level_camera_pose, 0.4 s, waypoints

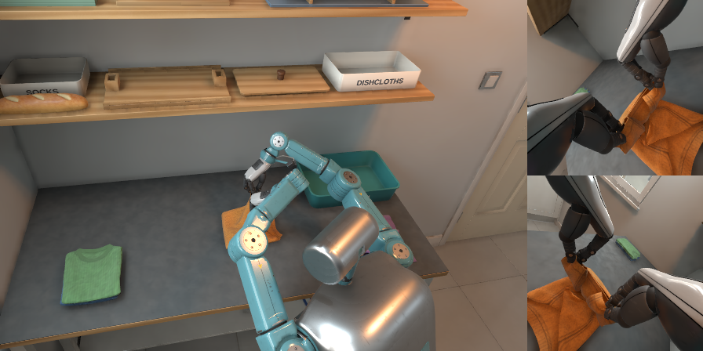R 33 1011 1101, 2 100 -5, -88 0 -48, 0, tips 15 40 124, 22 50 126, 3 46 123. L 56 1010 983, 1 100 5, 99 -1 -12, 0, tips 16 -39 124, 21 -50 126, 4 -47 126. Base. Camera 1950, 4 64 77, 100 -7 0
R508753525502600495412500452000t500500500i500500500m500500500 L514752496501600505599499488000t500500500i500500500m500500500 B500500500

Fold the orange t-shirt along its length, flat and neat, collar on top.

R509753525t505533483i496475487m502493496 Lt504468483i497525487m501512493 B500498500
